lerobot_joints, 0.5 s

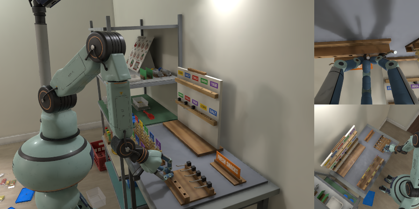R joints 57 46 127 -62 -50 -49, 371 -307 66, 75 2 -67, 35 84 42, 11, tips 0 -15 146, 14 9 147, 8 -5 130. Torso joints 312. Base. Camera 20 -1072 636, 35 88 -31, 92 -38 -4
{"j1.pos": 56.7, "j2.pos": 46.5, "j3.pos": 127.3, "j4.pos": -62.5, "j5.pos": -50.2, "j6.pos": -48.9, "grip.pos": 8, "thumb_x.pos": 0.0, "thumb_y.pos": -14.9, "thumb_z.pos": 146.3, "index_x.pos": 13.7, "index_y.pos": 8.9, "index_z.pos": 147.1, "middle_x.pos": 7.7, "middle_y.pos": -4.7, "middle_z.pos": 130.2, "t1.pos": 312.0, "forward.pos": 0.0, "left.pos": 0.0, "turn_left.pos": 0.0}

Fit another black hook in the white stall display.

{"j1.pos": 54.5, "j2.pos": 37.6, "j3.pos": 130.0, "j4.pos": -65.1, "j5.pos": -47.1, "j6.pos": -41.6, "grip.pos": 0, "thumb_x.pos": 0.0, "thumb_y.pos": -8.6, "thumb_z.pos": 143.7, "index_x.pos": 7.7, "index_y.pos": 2.4, "index_z.pos": 143.6, "middle_x.pos": 7.8, "middle_y.pos": -4.7, "middle_z.pos": 130.0, "t1.pos": 312.0, "forward.pos": -0.2, "left.pos": 0.0, "turn_left.pos": 0.0}
